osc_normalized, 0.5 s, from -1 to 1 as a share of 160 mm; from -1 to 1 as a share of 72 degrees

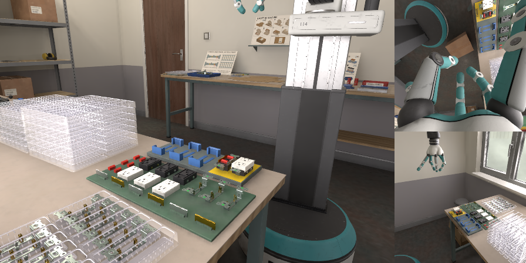R 475 -188 1223, 0 0 -100, 19 -98 0, 27, tips 0 -21 146, 112 -37 129, 13 18 147, -13 18 147, -112 -36 130. Base. Camera 1362 80 1103, -85 -43 -30, -45 89 0

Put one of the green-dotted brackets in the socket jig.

[0.006, 0.000, -0.002, 0.000, 0.002, 0.000, 0.66, 0.000, 0.000, 0.000, 0.000, 0.000, 0.000, 0.000, 0.000, 0.000, 0.000, 0.000, 0.000, 0.004, 0.001, -0.005, 0.700, 0.046, 0.000]
